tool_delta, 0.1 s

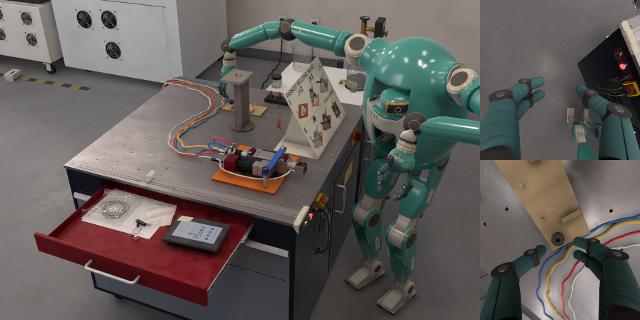R -81 1137 2387, -1 100 -2, -77 -2 -64, 41, tips 0 -30 146, 12 29 146, -12 29 146. L 451 1057 1453, -29 93 -24, -63 1 78, 47, tips 0 33 146, 12 -32 146, -12 -31 146. Base. Camera 2002, -2 54 84, 100 3 0

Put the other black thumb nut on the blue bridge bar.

R502495510t500500500i500500500m500500500 L500500500t500500500i500500500m500500500 B500500500
